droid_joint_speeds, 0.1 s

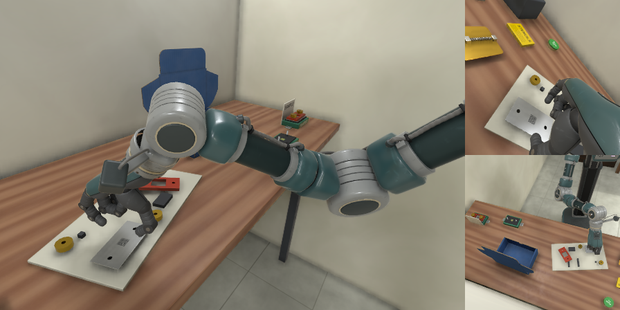R joints 34 13 -32 95 12 -85 28, 607 -40 43, 0 0 -100, 100 9 0, 36, tips 15 12 113, 15 82 113, 6 44 74, -10 40 66, -22 39 60. Torso joints 726. Base. Camera 346 188 345, 28 -84 -46, -94 -34 5

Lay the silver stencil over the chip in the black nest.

[-0.05, 0.01, -0.01, -0.05, 0.01, 0.11, -0.03, 0.62, 0.000, 0.000, 0.000, 0.000, 0.000, 0.000, 0.000, 0.000, 0.000, 0.000, 0.000, 0.000, 0.000, 0.000, 0.000, 0.000, 0.000, 0.000, 0.00]
